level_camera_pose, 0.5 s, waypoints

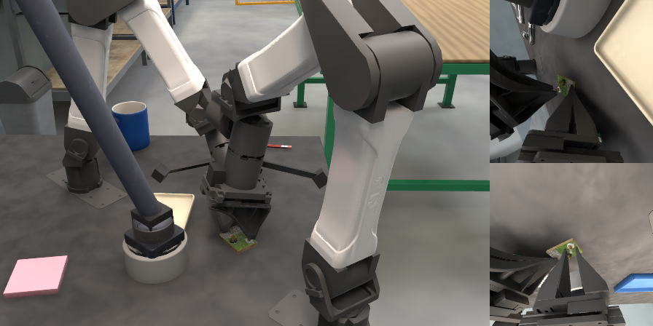R 8 476 645, -23 97 -8, 30 0 -95, 16. L -40 491 677, 28 57 -77, -19 82 54, 0. Camera 505, 0 48 88, 100 1 0
R502619411477597492530500405016 L490623419528557423481582554000

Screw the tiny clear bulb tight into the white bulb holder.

R501619411484596479580500440016
